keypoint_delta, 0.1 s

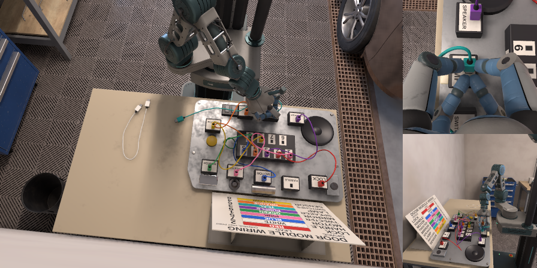R 288 1002 502, 56 83 -7, -64 38 -67, 14, tips 0 -23 156, 22 0 157, 0 10 152, -10 0 152. Base. Camera 1074, 1 93 38, 100 -1 0

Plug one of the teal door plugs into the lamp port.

R510493501465522490481509509t500513495i481500491m500494497r506500497 B500500500
